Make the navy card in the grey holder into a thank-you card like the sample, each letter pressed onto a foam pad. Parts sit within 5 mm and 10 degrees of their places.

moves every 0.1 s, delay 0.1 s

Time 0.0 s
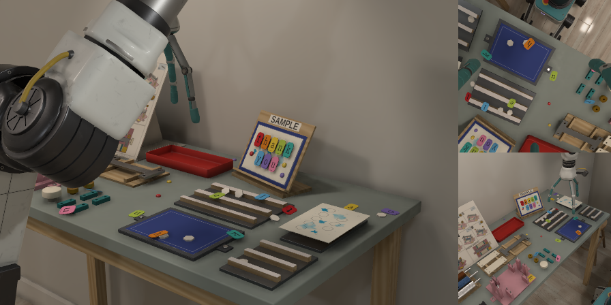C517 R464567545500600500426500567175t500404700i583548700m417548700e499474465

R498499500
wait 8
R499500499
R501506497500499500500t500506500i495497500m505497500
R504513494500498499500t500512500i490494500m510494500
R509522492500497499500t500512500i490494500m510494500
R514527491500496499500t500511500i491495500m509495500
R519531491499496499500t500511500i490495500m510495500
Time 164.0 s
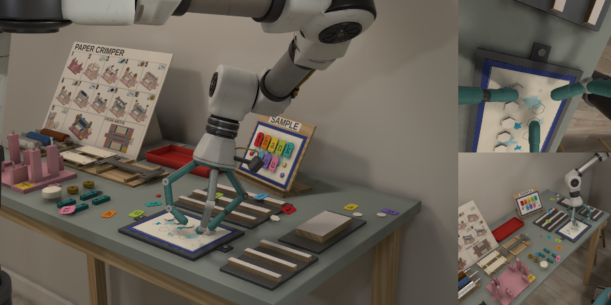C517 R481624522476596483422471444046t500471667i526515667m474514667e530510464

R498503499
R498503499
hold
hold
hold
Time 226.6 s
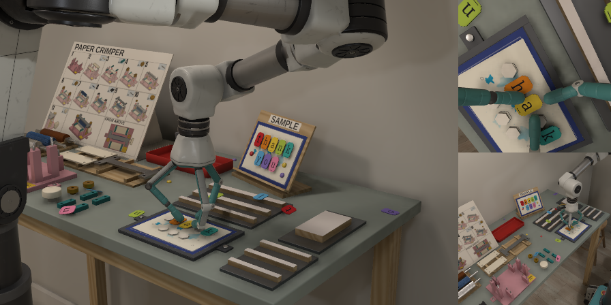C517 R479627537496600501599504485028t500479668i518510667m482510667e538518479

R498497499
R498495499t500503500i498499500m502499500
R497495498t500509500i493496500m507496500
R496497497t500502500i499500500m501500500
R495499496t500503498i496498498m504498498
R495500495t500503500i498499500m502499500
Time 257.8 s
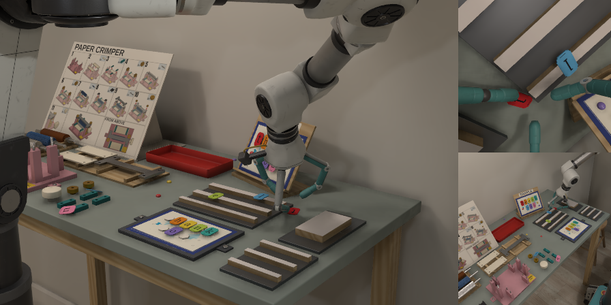C517 R529625564513590541526457587046t500471667i525515668m475515668e544505468

R498505499
hold
R498501499
hold
hold
Rt500499501
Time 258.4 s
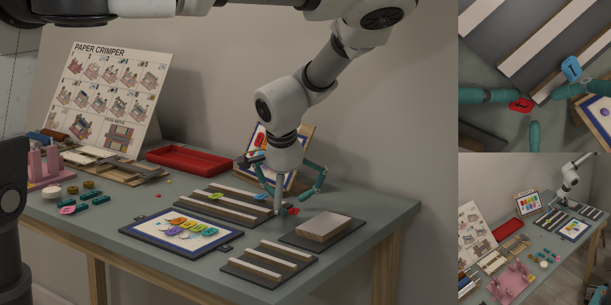C517 R529627564512591541525458587045t500472667i525515668m475515668e544506468

Rt500498501
hold
R499499501
R502499503
R505499505t500497501
R508499508
R511500509
R514500511501500499500e498501506
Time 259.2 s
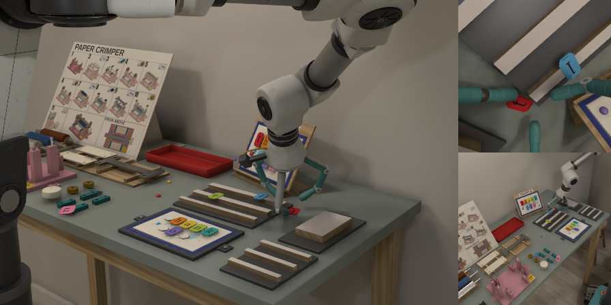C517 R530627565512591540525458587047t500469668i525515668m475515668e544506469

R512501510t500500501e499502503
R512499509e499502503
R512500509
R511500509t500499501
R510500508
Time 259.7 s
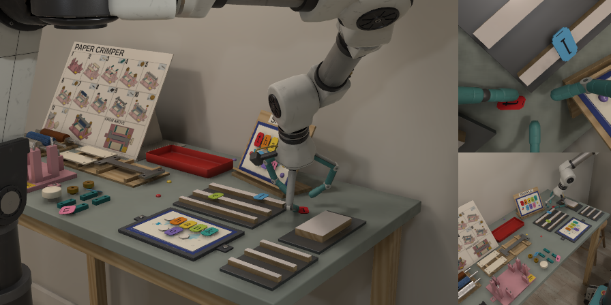C517 R536627569512590541525457587046t500471668i525515668m475515668e543507471

R506500505
hold
hold
hold
hold
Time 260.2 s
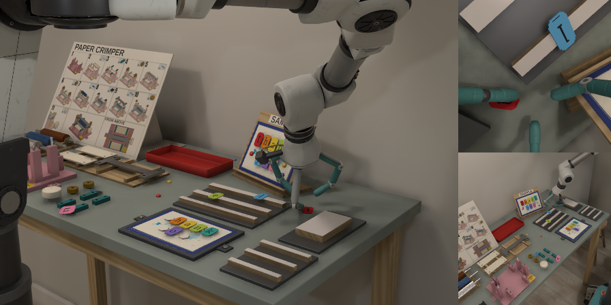C517 R538627571512590541525457587046t500471667i525515668m475515668e543507472

R499496499t500498501
R498491498500501500500t500502501i498498500m502498500
R499479492500504502500t500505500i496497500m504497500
R499470486499510505500t500504499i496497500m504497500
R500473483498525513500t500505499i496498500m504498500
R500484485496542521500t500503499i497499499m503499499e503496490
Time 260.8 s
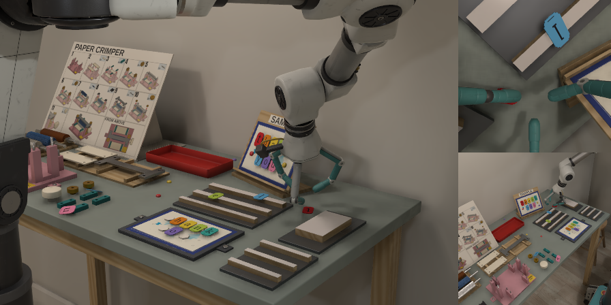C517 R538622569512591540530458586038t500475668i522512668m478512668e544505468

R500494488494555526500t500502500i498499500m502499500
R500498492493561527500
R499499493493564525500
R499498494492566523500e496504512
R500498494491567520500
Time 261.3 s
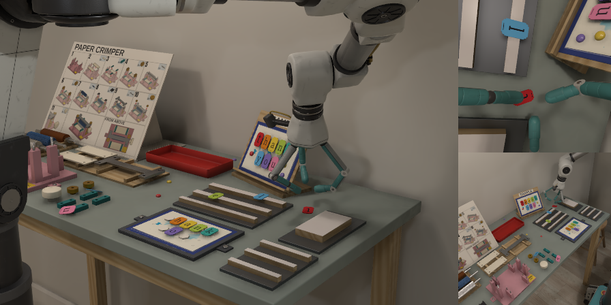C517 R538619564505596527589483543032t500477667i519511668m481511667e544504467

R499499495490567517500
R499501495489566514500
R499504495489564511500
R499508496490555507500
R499512497492543504500
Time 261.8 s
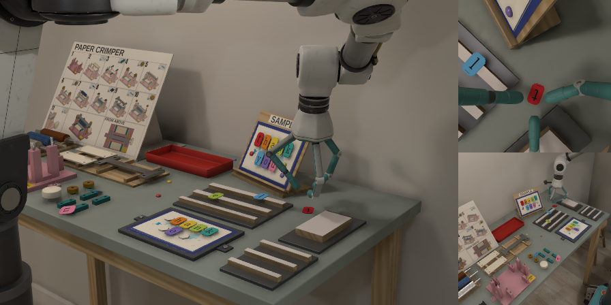C517 R538620561498599511588506453032t500477667i519511668m481511667e542505474

R499510498495527502500
R499506499497514501500
R499501499
hold
hold
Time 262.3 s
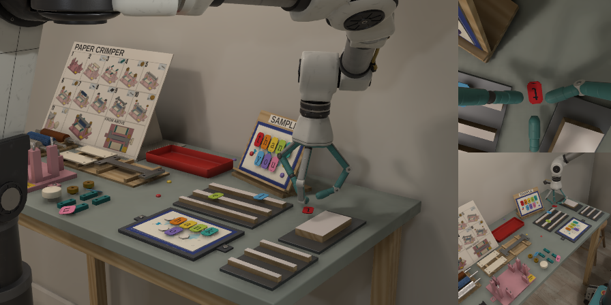C517 R538624559497600504563505422032t500477667i519511668m481511667e540507478

R499506499500501500500e499504501
R499514499501502500500e498507505
R499518499e498511503
R499516500
R498512499
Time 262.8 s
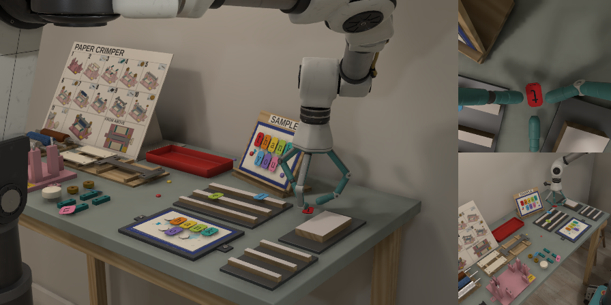C517 R538627559497600504561505421032t500477667i519511668m481511667e539509479

R498508499
hold
hold
Rt500503500i498499500m502499500
Rt500505500i496498500m504498500
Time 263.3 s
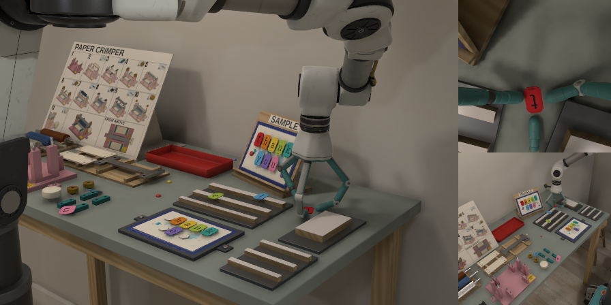C517 R538631559497600504561505421031t500477667i519511667m481511667e539511480

Rt500505500
Rt500505500i496498500m504498500
Rt500501500i499500500m501500500
Rt500502499i497498499m503499499
hold
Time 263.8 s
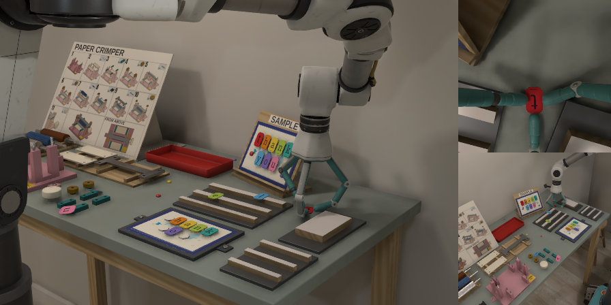C517 R538631559497600504561505421022t500483667i515509667m485509667e539511480

Rt500503499m503498499
hold
hold
R499496500
R497491499500498500500
R488481498500490499500t500502499i497497499m501499500
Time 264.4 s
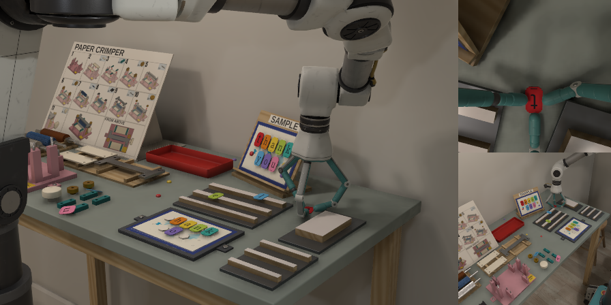C517 R538631559497600504561505421020t500483667i515509667m486508667e539511480

R477474496500479499500
R463475493500464499500
R454483491499452500500m501500500
R449491490499443500500
R448496490499439500500e497496506
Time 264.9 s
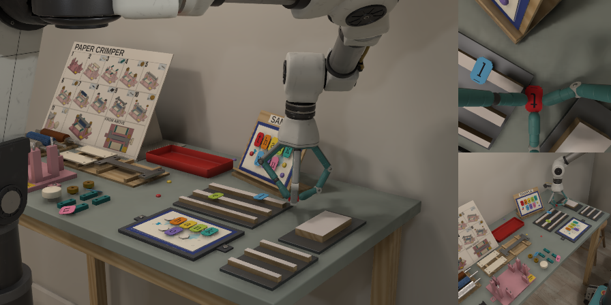C517 R529623557497600503584505446020t500483667i514509667m487507667e540506478

R447498490499437500500e495496510
R447498490499437500500t500503499i498496498m501500499
R446499490499437500500
R446499489500437500500
R445499489500437500500
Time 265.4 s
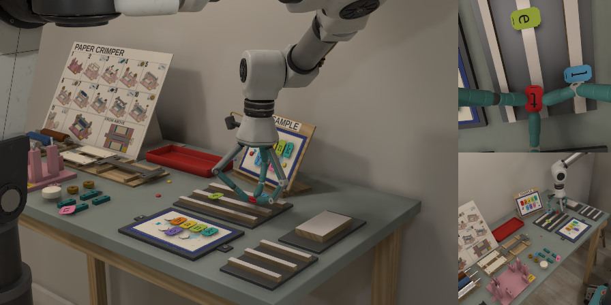C517 R508622553496600499595504530020t500483668i515509667m487508667e538504482

R445499489499438500500e488499521
R445499490499438500500e487498522
R445499490499438500500e485498524
R446500490500438500500e483500525
R448502489500440500500e481502526
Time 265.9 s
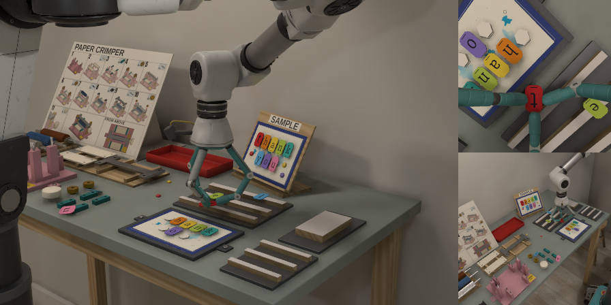C517 R486623548499600496537504593020t500483668i515509667m487508666e533503491

R454505491499448500500t500503498m499500500e482502524
R463507492499458500500
R476505495499473500500m501499499
hold
hold
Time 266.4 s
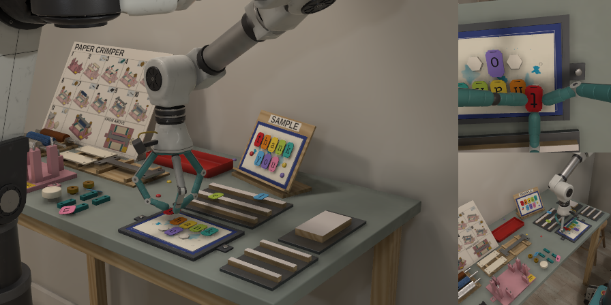C517 R469625545502600496469505595020t500483667i515509667m487507666e525504501

Rm500500501
hold
hold
R498502500m501499499
R498505500
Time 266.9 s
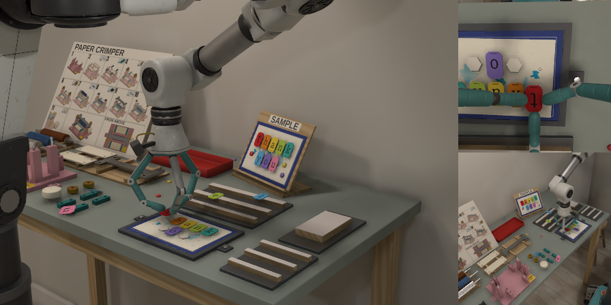C517 R468625545502600495465505593020t500483667i515509667m487507667e525504501

R498506500
R498505500i497496498m501500500
R499503500501500500500t500502499i498497498m500501500
R499502500i498498499
Rt500501500i499499500m500499500
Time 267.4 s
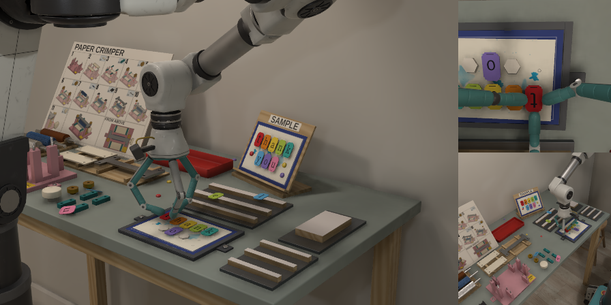C517 R468627545502600496465505593020t500483667i515509667m487508667e525506502

Rt500499500i501500500m499500500
Rt500498500i502501500
Rt500497500m498501500
Ri502501500m496502500
hold
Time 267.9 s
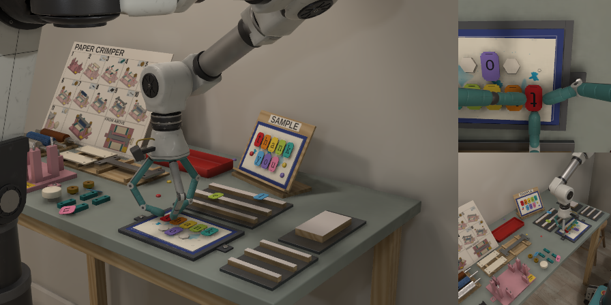C517 R468627545502600496465504593023t500481667i516510667m486508667e525506502

Rm497502501
hold
hold
R498496500
R498494500t500503500i498499500m502499500
R498495498t500508500i493496500m507496500
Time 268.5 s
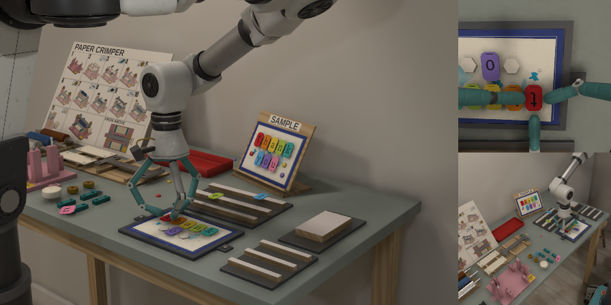C517 R468627545502600496465504593028t500480667i517510667m482510668e525506502

R497497496t500501500i499499500m501500500
R497499495t500503498i496498498m504498498
R497500495t500502500i498499500m502499500
R497501496t500504501i496498501m504498501
R498503498t500504501i497498501m503498501
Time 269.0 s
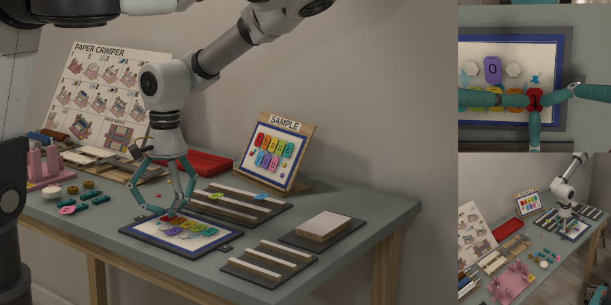C517 R467626544502600496465504593015t500487667i512507667m488507667e525505501

R498504499t500504500i497498500m504497500
R499505500t500503498i497498498m503498498
R499504500t500501500i499499500m502499500
R499504499t500501499i498499499m502499499
R499504499t500502500m502499500
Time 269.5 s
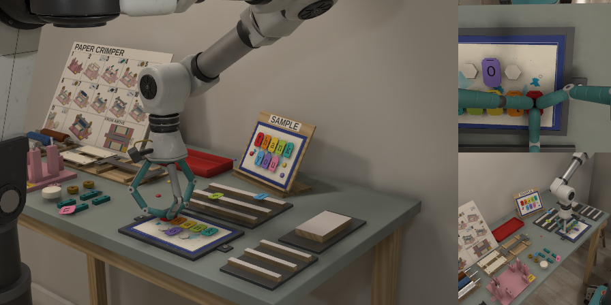C517 R467628543502600496465504593005t500491666i508504666m492504666e525506502

Ri498499499m502499499
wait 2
R499496500
R497490502500501500500
R488484510501504499500t500495501i504502501m496502501
R476481521503509498500t500485502i513507502m487507502
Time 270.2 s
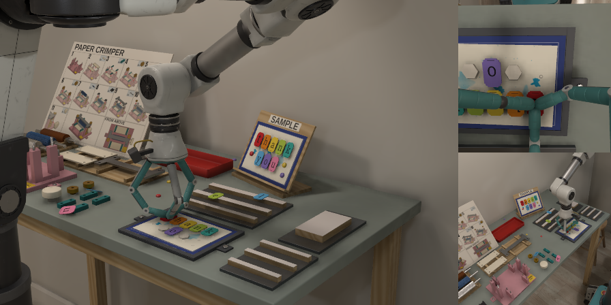C517 R467627543502600496465504594001t500493666i506504665m494504665e525506501

R461485535507516498500t500479502i518510502m482510502
R450491546510522497500t500484501i515509501m485509501e461499537
R443496552512526497500i508505500e451503542
R440498554513528498500e445505542
R439498555513528499500
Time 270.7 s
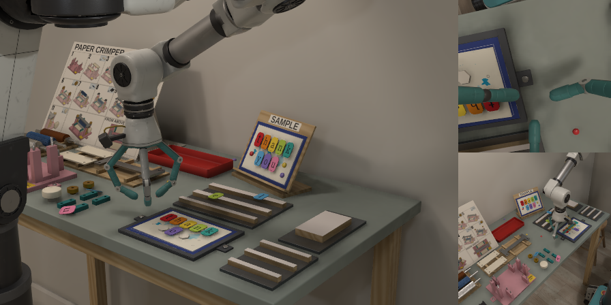C517 R453623558505600505487496599045t500471668i525514668m475515668e513504513

R440498555514527500500
R442499554514526501500
R444501551514525501500
R451502544513522502500
R460504535511517502500
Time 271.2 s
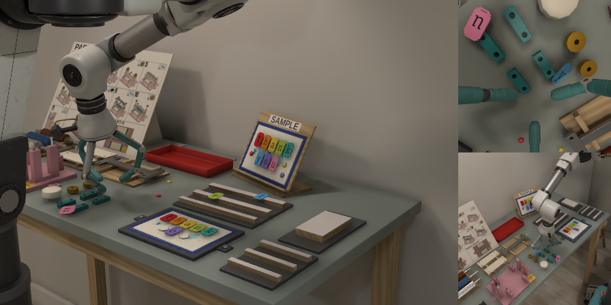C517 R429622581510598520525478595046t500471668i526515667m474515668e489508527

R474503522507511501500
hold
hold
R499499500501500500500
hold
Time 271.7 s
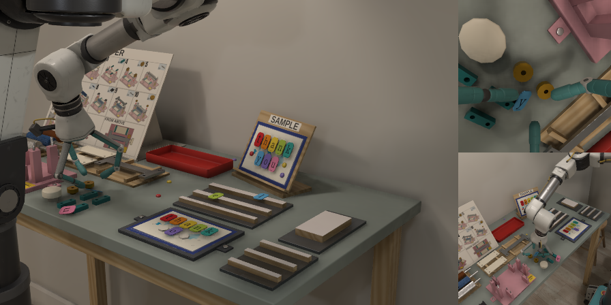C517 R419624591513596527540471587046t500471668i526515667m474515668e477512531

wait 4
R500499499
hold
hold
hold
R499496499
R499494499
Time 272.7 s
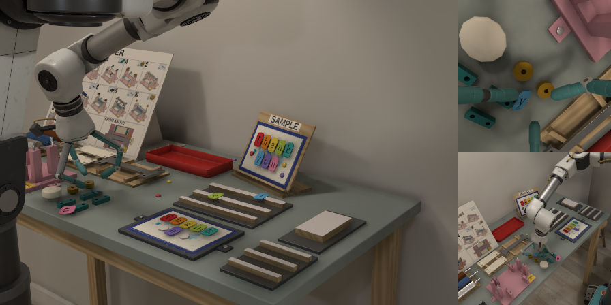C517 R419623591512595527539470587046t500471668i526515667m474515668e477512530

R500501500
R502511501
R502516501
R501513501
R500509500
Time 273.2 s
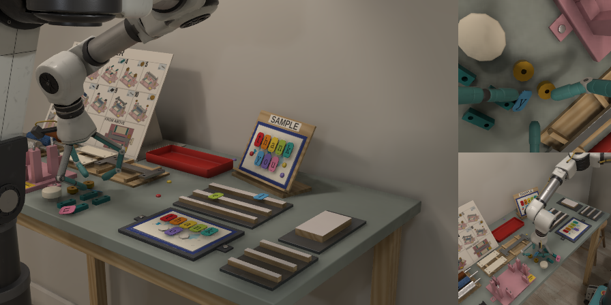C517 R420626591513595527539470587046t500471668i526515667m474515668e477513530

R500506500
R501504502
R503501505
R505501508
R507500510500500500500i500501502
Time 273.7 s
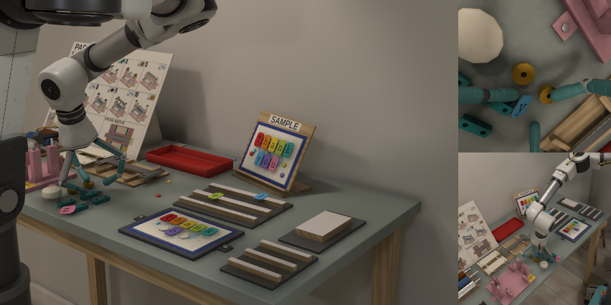C517 R420628592512595527539470587046t500471668i525514666m474515668e477515530

R507500511
R508500511i501501503
R507500510
R506500509i502502503
R504501507
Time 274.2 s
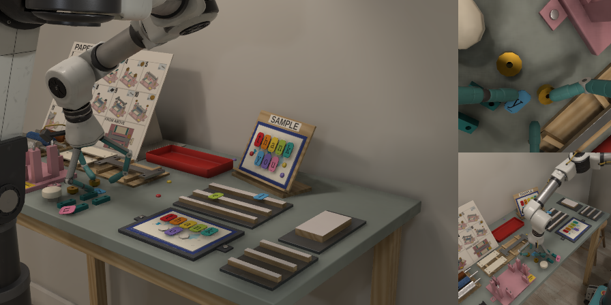C517 R423628596512595527539470587045t500471668i524513666m474515668e477516530

hold
Ri503503503
hold
Ri503503504
hold
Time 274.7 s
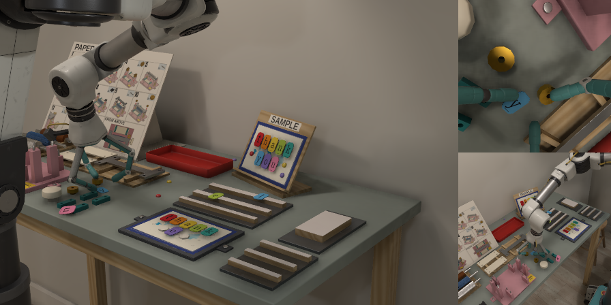C517 R424628598512595528539470587046t500471668i525514666m474515668e478516530

hold
hold
hold
hold
Ri498498501
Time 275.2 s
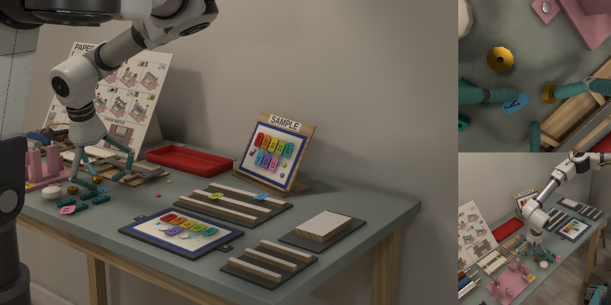C517 R424628598512595528539470587049t500471668i529518669m474515668e477516530

Ri498498500
R500500499i497497499
R500498499
R500496499i497497499
R501496498i497497499
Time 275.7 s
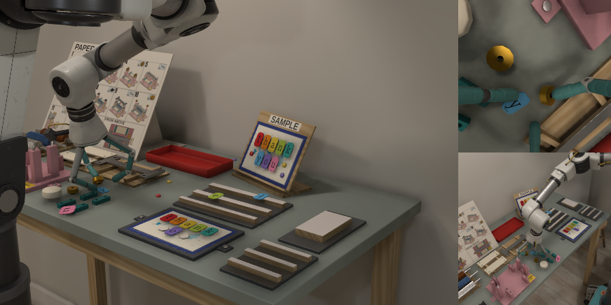C517 R424628598512595527539470587047t500471667i526516669m474515668e477516530

R501496497i498498499
R502497496i500500499
R503498496
R503498496i501501500
R503499496i501501500
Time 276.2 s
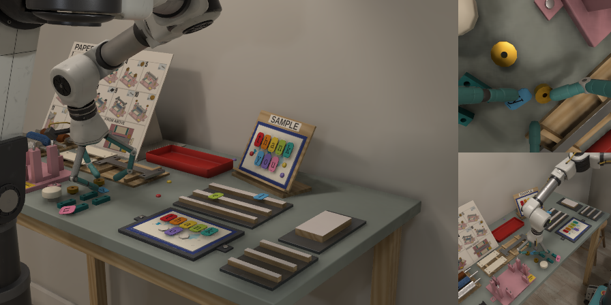C517 R425627597512595527539470587046t500471668i525514668m474515668e479515530

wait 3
R499499499
hold
hold
R499495499
R498492498501501500500
R497492499503507498500
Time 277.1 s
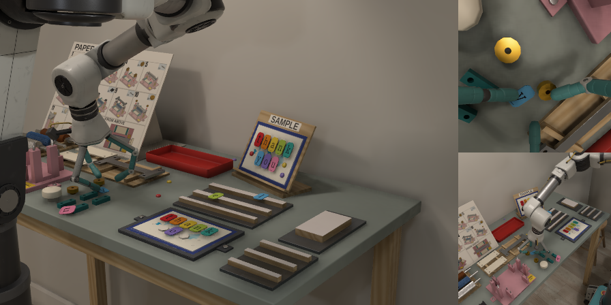C517 R426627596512595527539470587046t500471668i526515668m474515668e480514529

R497495500506515496500
R496498501509520494500
R496500502510521494500e477510505
R497502501507515495500e484514502
R498505500504509497500
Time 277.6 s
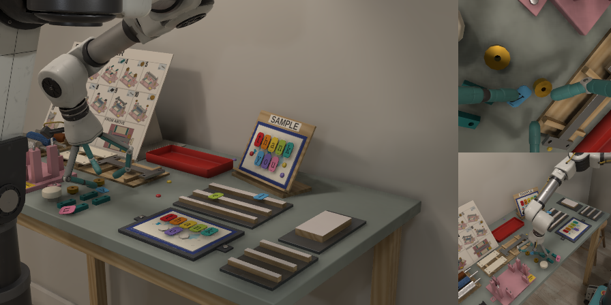C517 R426625597522592532553461576046t500471668i526515668m474515668e474513531

R499505500
R499505499
R499503499
hold
hold
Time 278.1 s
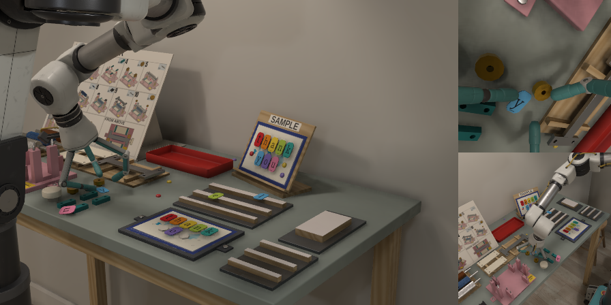C517 R426627597527590533557457570046t500471667i526515668m474515668e472517531

hold
R500499499
R502499500
R505499501
R508499502
R510499503t500499501
R510499503
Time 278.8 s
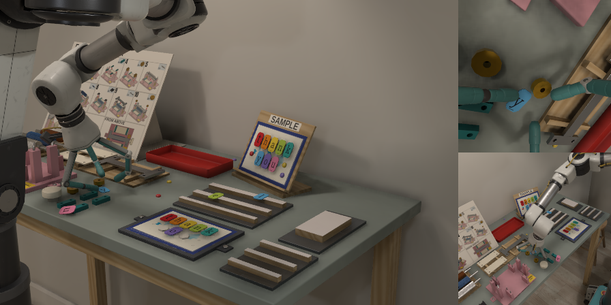C517 R428627597527590533557457570046t500471667i526515668m474515668e473517531

R509499502
Rt500499500
hold
Rt500499500
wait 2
R499496500
R498491499501502501500t500502500i498499500m502499500
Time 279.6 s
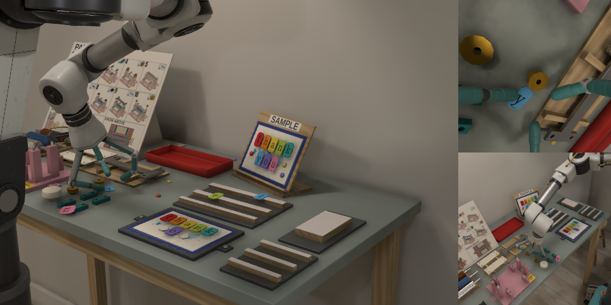C517 R431627598527590533557457570047t500470667i526515668m474515668e475516531

R498487499502511506500t500505500i496497500m504497500
R499485498504523512500t500505500i496497500
R500488497506537518500t500505500i496498500m504498500
R501492496507547522500t500505500i496498500m504498500
R500496496507553523500t500503499i497499499m503498499
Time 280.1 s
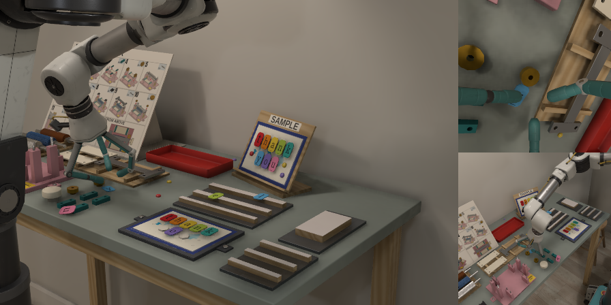C517 R430623598524592531575462554036t500476668i521512667m478512667e478515530

R500497495507557524500t500502500i498499500m501499500
R500498495506558523500m501499500
R500499495505559522500
R500499495503560520500
R499499496502561519500
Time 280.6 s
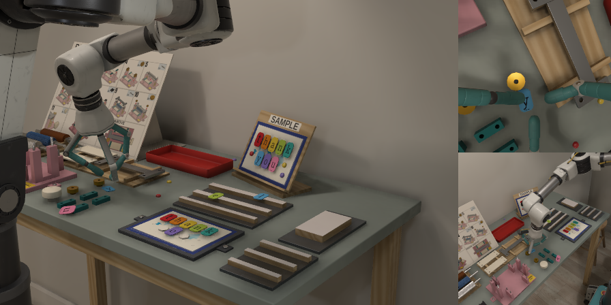C517 R430622596514596524597491480029t500480667i518510667m481510667e485521526

R500499496501561517500
R500499495500561516500
R499499495499562514500
R499499495498562513500
R500500496497561511500
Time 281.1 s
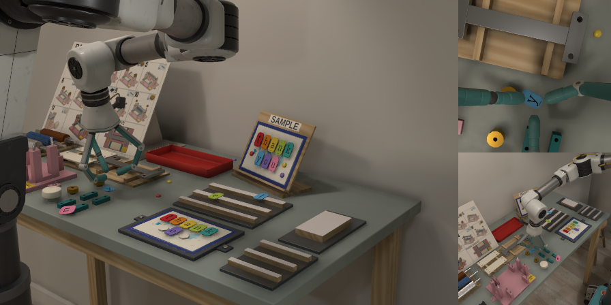C517 R430622593507598516547510413029t500480667i518510667m482510667e488528524

R500501496496559510500
R500502497495552508500
R499502498496542505500
R498502498497527503500
R498501499
